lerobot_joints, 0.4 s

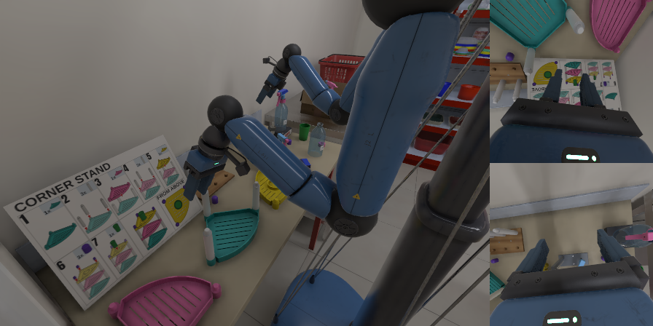R joints 19 16 111 11 -98 162, 582 -347 1125, 50 3 -86, 5 -100 0, 94. L joints 4 -7 132 -13 -105 -13, 419 290 1074, 30 24 -92, 1 97 26, 36. Torso joints 831. Base. Camera 55 606 1460, 47 -70 -54, -83 -56 0
{"right_j1.pos": 19.4, "right_j2.pos": 16.2, "right_j3.pos": 110.7, "right_j4.pos": 11.2, "right_j5.pos": -98.4, "right_j6.pos": 162.1, "right_grip.pos": 100, "left_j1.pos": 4.5, "left_j2.pos": -7.4, "left_j3.pos": 131.9, "left_j4.pos": -12.9, "left_j5.pos": -105.1, "left_j6.pos": -12.9, "left_grip.pos": 38, "t1.pos": 831.5, "forward.pos": 0.0, "left.pos": 0.0, "turn_left.pos": 0.0}

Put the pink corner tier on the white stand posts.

{"right_j1.pos": 19.4, "right_j2.pos": 16.2, "right_j3.pos": 110.7, "right_j4.pos": 11.2, "right_j5.pos": -98.4, "right_j6.pos": 162.1, "right_grip.pos": 100, "left_j1.pos": 12.1, "left_j2.pos": -3.3, "left_j3.pos": 126.4, "left_j4.pos": -13.3, "left_j5.pos": -105.2, "left_j6.pos": 13.7, "left_grip.pos": 38, "t1.pos": 831.5, "forward.pos": 0.1, "left.pos": 0.1, "turn_left.pos": 0.0}
